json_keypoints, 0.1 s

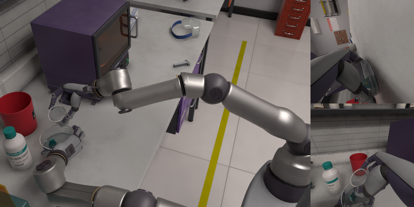R 801 84 154, 33 56 -76, 93 -34 16, 25, tips 17 17 137, 26 86 138, 6 31 79, -11 28 70. L 794 116 27, 81 -34 -47, 39 92 0, 106, tips 16 15 135, 28 -114 138, 5 -116 138, -18 -119 132. Camera 194 638 885, 31 -68 -67, -90 -43 3
{"right": {"points": [761.0, 16.4, 244.5, 779.9, 91.4, 150.1, 821.7, 76.2, 157.1], "thumb": [16.5, 17.0, 136.8], "index": [25.6, 85.5, 138.2], "middle": [5.5, 31.5, 78.7], "ring": [-11.0, 27.9, 70.4]}, "left": {"points": [696.2, 157.3, 83.2, 818.3, 173.9, 27.1, 769.3, 58.3, 26.8], "thumb": [16.1, 14.9, 134.8], "index": [28.3, -113.7, 137.7], "middle": [5.5, -115.8, 137.9], "ring": [-18.0, -119.1, 131.7]}}

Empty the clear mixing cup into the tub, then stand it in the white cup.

{"right": {"points": [745.0, -14.9, 259.2, 766.0, 62.4, 168.6, 794.2, 51.7, 171.1], "thumb": [18.5, 30.9, 134.8], "index": [24.6, 71.3, 136.1], "middle": [5.5, 31.4, 78.6], "ring": [-10.9, 28.0, 70.2]}, "left": {"points": [696.1, 157.1, 83.3, 816.9, 170.5, 27.1, 770.7, 61.4, 26.9], "thumb": [16.4, 12.4, 135.8], "index": [29.2, -112.0, 137.8], "middle": [5.5, -114.2, 138.1], "ring": [-18.1, -119.2, 131.6]}}
